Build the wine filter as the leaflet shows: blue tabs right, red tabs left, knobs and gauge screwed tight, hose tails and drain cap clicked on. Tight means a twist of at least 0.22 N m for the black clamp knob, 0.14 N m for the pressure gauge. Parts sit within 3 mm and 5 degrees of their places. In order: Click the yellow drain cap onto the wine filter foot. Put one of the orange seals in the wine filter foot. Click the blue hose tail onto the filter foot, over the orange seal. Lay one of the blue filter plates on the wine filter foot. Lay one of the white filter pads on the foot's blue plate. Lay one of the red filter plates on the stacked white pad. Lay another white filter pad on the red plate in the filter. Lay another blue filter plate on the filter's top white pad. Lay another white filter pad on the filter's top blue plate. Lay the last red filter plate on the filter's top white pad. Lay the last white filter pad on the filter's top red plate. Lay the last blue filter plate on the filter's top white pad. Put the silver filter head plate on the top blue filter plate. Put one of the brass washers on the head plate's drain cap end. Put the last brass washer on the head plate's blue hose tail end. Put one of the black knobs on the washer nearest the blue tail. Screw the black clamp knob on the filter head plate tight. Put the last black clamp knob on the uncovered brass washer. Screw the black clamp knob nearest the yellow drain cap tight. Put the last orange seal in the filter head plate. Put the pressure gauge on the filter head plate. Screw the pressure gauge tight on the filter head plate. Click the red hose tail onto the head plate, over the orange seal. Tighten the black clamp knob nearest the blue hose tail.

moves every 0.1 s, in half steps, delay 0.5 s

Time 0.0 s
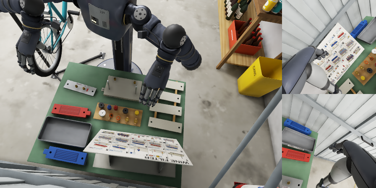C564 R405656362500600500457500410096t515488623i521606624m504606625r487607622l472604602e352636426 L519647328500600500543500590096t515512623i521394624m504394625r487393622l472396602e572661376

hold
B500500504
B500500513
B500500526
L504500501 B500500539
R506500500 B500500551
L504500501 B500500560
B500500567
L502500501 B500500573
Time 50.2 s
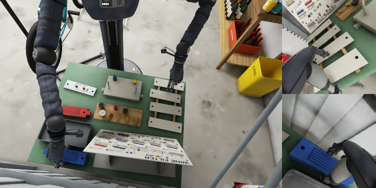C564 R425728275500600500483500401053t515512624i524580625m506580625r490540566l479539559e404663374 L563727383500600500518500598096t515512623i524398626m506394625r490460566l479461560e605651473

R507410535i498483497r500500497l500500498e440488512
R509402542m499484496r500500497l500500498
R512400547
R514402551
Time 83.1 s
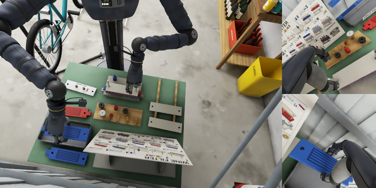C564 R435692301500600500483500401050t514514624i525579625m507579625r490543556l478542551e376623372 L507700360500600499516501599066t515494624i523413626m507413625r490459562l479461557e581667424

R571500587 L594524467e528476526
R571498587 L588530467500500500500e522478521
R571500587 L581538469
R571502587 L569548475
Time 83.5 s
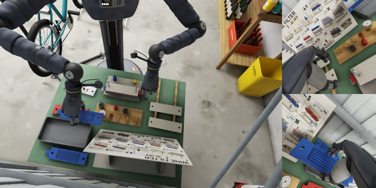C564 R449691319500600500483500401050t516514624i524579626m507579625r490543556l478542551e380622370 L527704352500600500516500599057t515488625i524416626m506417625r490460566l479461559e590662431

R569500585 L554558480
R569500585501498498500e578510482 L534566487
R568502584 L519566493
R561510576502498501500 L511550496
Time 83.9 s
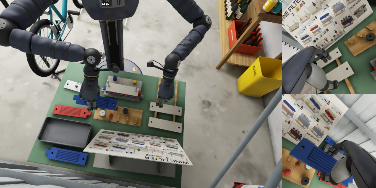C564 R465691337499600500484500401050t516514624i524579626m506579625r490543556l478542551e390623366 L546710345500600500516500599061t515491625i523415626m507415625r490460566l479461559e595658436

R554520567 L506532500
R538534548 L500514500
R522542529
R510536513e519518503
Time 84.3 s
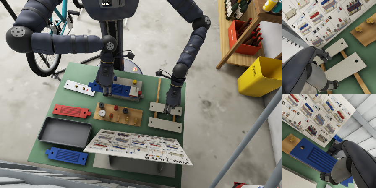C564 R480691355500600500485500401050t516514624i524579626m506579625r490543556l478542551e407626362 L554723342500600500516500599061t515491625i523415626m507415625r490460566l479461559e593662437

R503522505
R502510501
hold
hold
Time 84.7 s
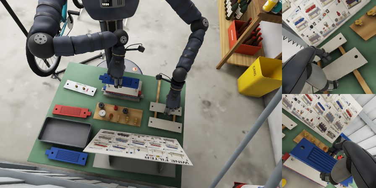C564 R489698366499600501485500401050t516514624i524579626m506579625r490543556l478542551e419633362 L555728342500600500516500599061t515491625i523415626m507415625r490460566l479461559e592663437

hold
R497500500 L500504500
R497502500 L500508500
R499504502 L500514500
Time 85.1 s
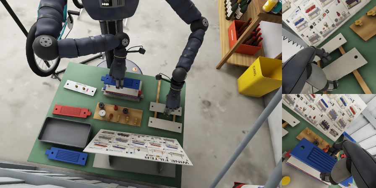C564 R489701367499600501485501401050t516514624i524579626m506579625r490543556l478542551e421634362 L555728342500600500516500599061t515491625i523415626m507415625r490460566l479461559e592663437

R499506502498502499500 L500518500
R499508502 L499516502
R499508502 L500512500t500496500i500503500m500504500
R500508500 Lt500495500i500504500m500505500
R500508500 Li500504500m500505500
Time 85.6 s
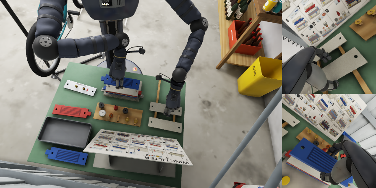C564 R489701367499600501485501401050t516514624i524579626m506579625r490543556l478542551e420635362 L555729342500600500516500599061t515491625i523415626m507415625r490460566l479461559e592664437

R500508500 Lt500496500i500504500m500505500
R500508500 Lt500501500i500504500m499500500
R500510500 Li500501500m500499500
R500512500 L499498502t500489499i500504500m500505499r500500499l500500499
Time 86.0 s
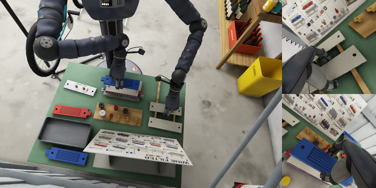C564 R489703367500600500484500401050t516514624i524579626m506579625r490543556l478542551e420636362 L555732342500600500516500599058t515489625i523416626m507417625r490460566l479461559e591665437

R500512500 L499496502t501476496i499509498m500512497r500500497l500500498
R499512502 L500492500t502468493i499514498m500516496l501500497
R499510502 L500486500t502470493i499514497r500500497
R500510500 L500480500t503469493i499516498m499517496r500500497l501499497
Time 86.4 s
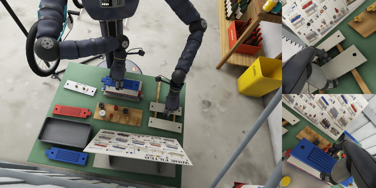C564 R489705367500600500484500401050t516514624i524579626m506579625r490543556l478542551e421637362 L555732342500600500516500599054t515489625i523420626m506419626r490460566l479461559e591665437

R500512500 L500478500
R500512500 L500478500r500500497l500500498
R500510500 L500484500l500500498
R500510500 L502490501r500499497l500499498
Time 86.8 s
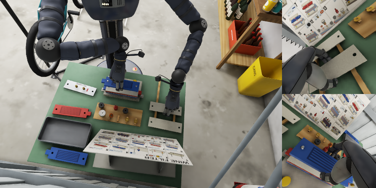C564 R489708367500600500484500401050t516514624i524579626m506579625r490543556l478542551e421639363 L555731342500600500516500599050t515486624i523420625m507420625r490460563l479461557e592664437

R499512502e504502501
R499512502e504502501 L500498500
R500512500e504502501 Lt502469492r500499498l500499499
R500512500
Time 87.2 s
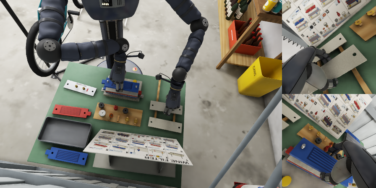C564 R489710367500600500484500401050t516514624i524579626m506579625r490543556l478542551e421640363 L555727342500600500516500599050t516486625i523421626m506421625r490460560l479461554e593663437

R500510500
R500510500
R500510500
R499512502
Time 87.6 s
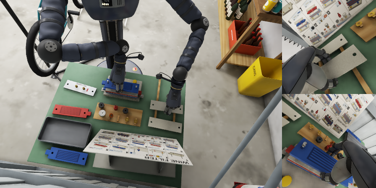C564 R489713367500600500484500401050t516514624i524579626m506579625r490543556l478542551e421641363 L555726342500600500516500599050t516486624i523421626m506421625r490459557l479460552e593663437

R499512502
R500512500
R500510500
R500510500
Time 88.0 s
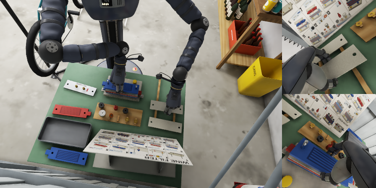C564 R489715367500600500484500401050t516514624i524579626m506579625r490543556l478542551e422642364 L555726342500600500516500599050t516486624i523421626m506421625r490458556l478459551e593663437

R500508500
hold
hold
R500500500
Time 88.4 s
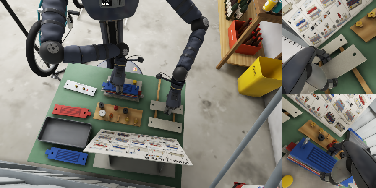C564 R489718367500600500484500401050t516514624i524579626m506579625r490543556l478542551e422644364 L555726342500600500516500599050t516486624i523421626m506421625r490458556l478459551e593663437

Lt501469493i499516497m500516496r500499500
hold
Rt502524495i499488498m499488497
Rt501508499i500496499m500496499
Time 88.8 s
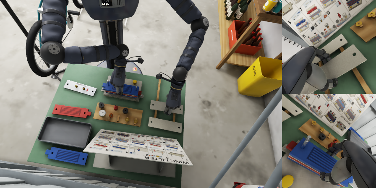C564 R489720367500600500484500401050t516514624i524579626m506579625r490543556l478542551e422645364 L555726342500600500516500599050t516486624i523421626m506421625r490458556l478459551e593663437

Rt500499500i500501500m500501500
Rt500498500i500502500m500502500
Rt500498500i500503500m500503500
Rt500497500i500504500m500504500
Rt499493500i500506500m500506500r500500503l500498504
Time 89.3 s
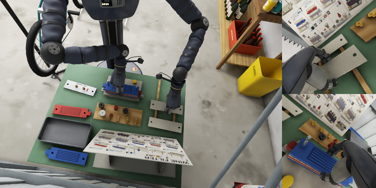C564 R489720367500600500484500401050t516514624i524579625m506579625r490543556l478542551e422645364 L555726342500600500516500599050t515486624i524421625m506421625r490457556l478459551e593663437

Rt499495500i500504500m500504500r500499504l500499503
Rt499498500r500498507l501498505
Rr500499504l501499503
R499498502r500501503 L499498502
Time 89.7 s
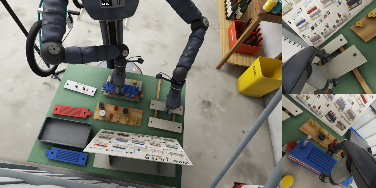C564 R489720367500600500484500401058t516511624i524583625m506583625r490543556l478542551e422645364 L555726342500600500516500599050t515486624i524421625m506421625r490457556l478459551e593663437

R499484502r500500502l500500502 L499486502
R497466500r500500502 L499470502
R491438495l500500502e488460490 L494446500
R481420492r500499501l500500502e475446486 L492428503
